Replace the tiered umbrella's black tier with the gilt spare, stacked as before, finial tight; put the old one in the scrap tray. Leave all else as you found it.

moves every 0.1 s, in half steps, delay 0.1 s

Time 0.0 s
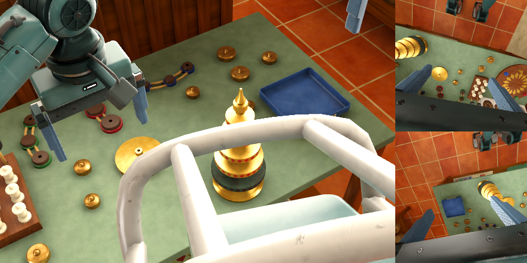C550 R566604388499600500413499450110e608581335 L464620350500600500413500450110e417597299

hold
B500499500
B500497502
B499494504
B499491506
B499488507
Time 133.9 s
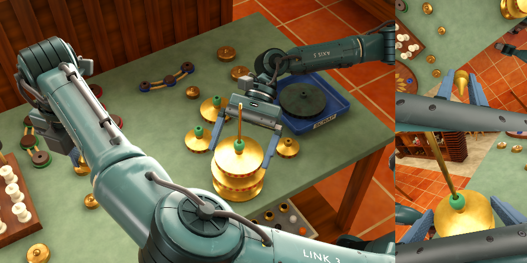C550 R514697394461550422410500544110e609673451 L450651361500600500591500459027e494602300

R526476562
R530480579499502498492
R516492593499508498500e536474521
R498508599500516500500
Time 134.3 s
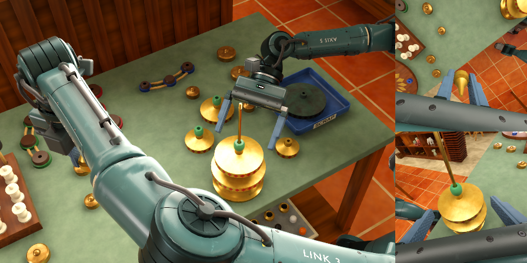C550 R518693404461550423411500545110e615669455 L450650361500600500591500459027e494602300

R482520600502522499500
R472530597502526499500
R467532596500526500500
R467534596500526500500
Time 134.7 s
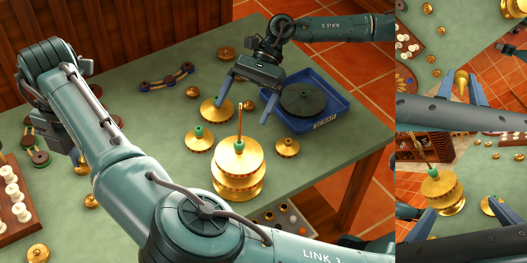C550 R517696427450550429418500558102e619667456 L450650361500600500591500459027e494602300

R467532596500526500500
R469530589500524500500
R477524569502518499500
R484516547502514499500
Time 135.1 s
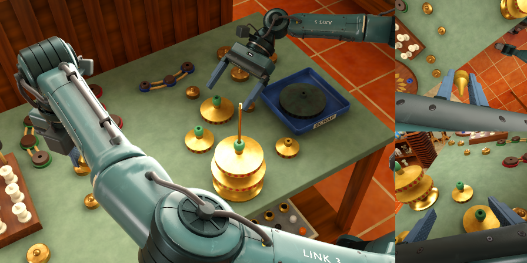C550 R511702444440550438428501570102e615668455 L450650361500600500591500459027e494602300

R490508524
R497502509
hold
hold
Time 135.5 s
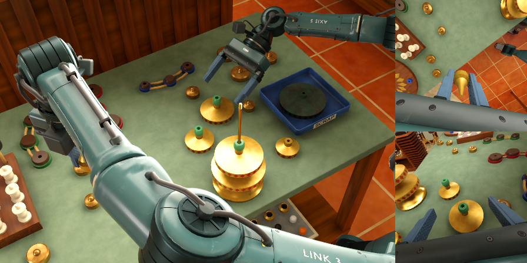C550 R508705453435550443434501575102e612668455 L450650361500600500591500460027e494602300

R493522493
R485542486
R482554481
R484550487
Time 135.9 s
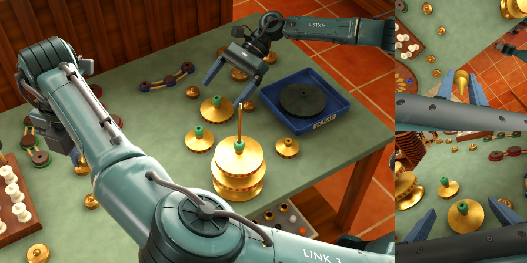C550 R507709452435550443434501575102e611670453 L450650361500600500591500459027e494602300

R489546491
R493538493
R497522495
hold
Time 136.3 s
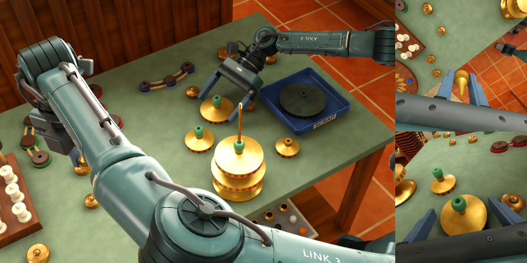C550 R504718450435550443434500575102e606673450 L450650361500600500591500459027e494602300

hold
R500500500500500500460
R500500500500500500460
R500500500500500500460
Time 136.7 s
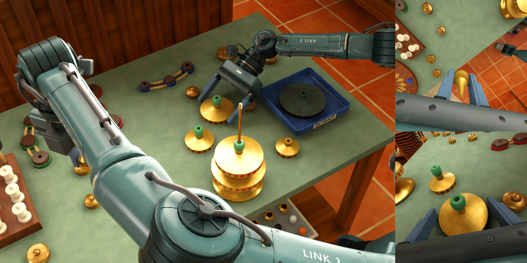C550 R504719449435550443434500575094e606674450 L450650361500600500591500459027e494602300

R500500500500500500460
R500500500500500500490
R500500500500500500490
R500500500500500500490
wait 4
R500478500
R500452500
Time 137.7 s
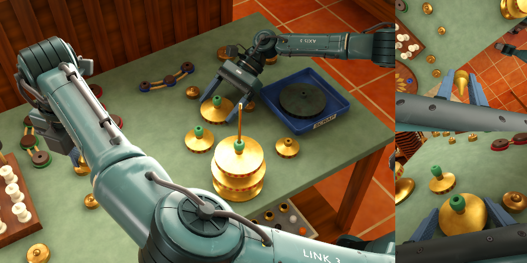C550 R504719449435550443434500575087e606674449 L450650361500600500591500459027e494602300

R501422494
R503404486500496500500
R505396472499492503500
R507398461498488501500
